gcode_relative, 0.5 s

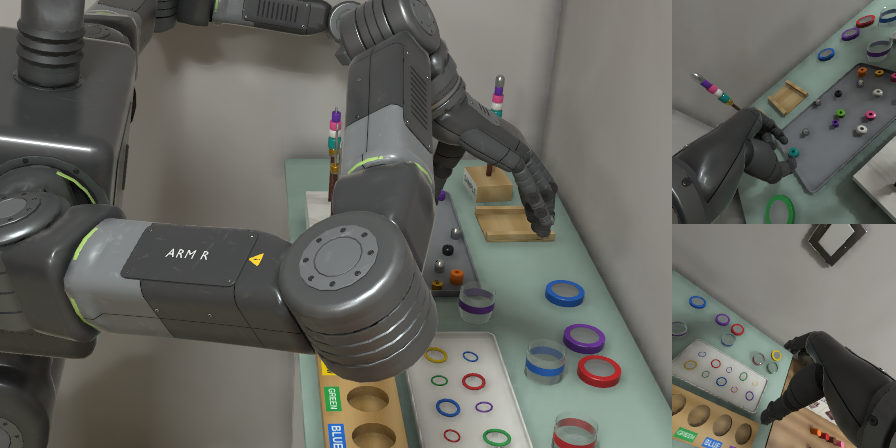R 471 -98 1054, 0 0 -100, 100 0 0, 96, tips 15 -12 123, 21 106 124, 4 106 125, -13 107 122, -28 104 102. L 482 486 836, -5 -17 -98, -96 26 1, 14, tips 15 -26 124, 15 -67 126, 6 -43 74, -9 -40 66, -21 -39 59. Base. Camera 235 -1071 1584, 8 87 -48, 100 -7 4

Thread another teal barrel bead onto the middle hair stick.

T2 G91 G1 X1.2 Y3.2 Z-12.0 A0.0 B0.0 C0.0 S13.8
